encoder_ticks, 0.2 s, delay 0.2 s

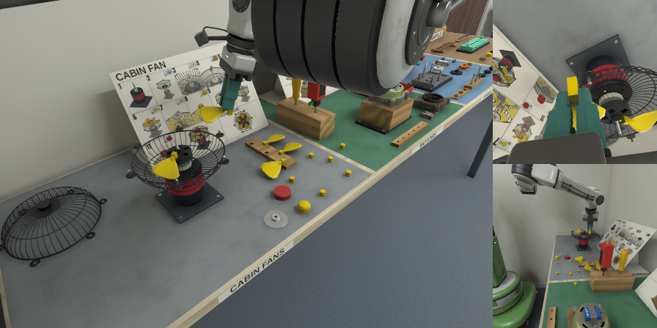R joints 80 94 -107 98 -71 62 -60, 756 -167 211, 11 32 -94, -95 32 0, 9. Torso joints 524. Base. Camera 175 215 531, 65 -48 -59, -63 -78 -7
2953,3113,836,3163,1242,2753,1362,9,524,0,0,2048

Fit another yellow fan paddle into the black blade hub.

2851,3174,835,3290,1177,2657,1718,0,524,0,0,2048
